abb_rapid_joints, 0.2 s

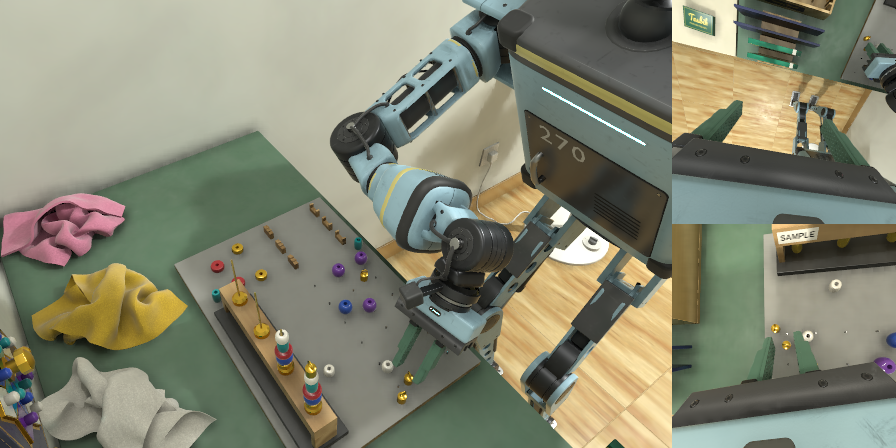R joints 91 6 -78 99 35 -93 -107, 515 61 59, 50 9 -86, 18 -98 0, 28. L joints 24 128 29 119 134 -89 40, 356 325 352, 0 0 -100, 0 -100 0, 110. Torso joints 399. Base. Camera 821 311 743, -40 -57 -72, -82 57 0
T_ROB_R: MoveAbsJ [91.0,6.3,-78.1,98.7,34.9,-93.4,-107.2], vmax, fine, tool0;
T_ROB_R: g_MoveTo 27.7;
T_ROB_L: MoveAbsJ [23.5,128.1,28.7,118.8,133.9,-89.0,39.6], vmax, fine, tool0;
T_ROB_L: g_MoveTo 110.0;
Set_torso [399.1];
Set_base [0.0,0.0,0.0];

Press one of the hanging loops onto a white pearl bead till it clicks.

T_ROB_R: MoveAbsJ [91.1,6.4,-78.1,98.7,35.0,-93.5,-107.2], vmax, fine, tool0;
Set_base [0.0,-0.2,0.0];
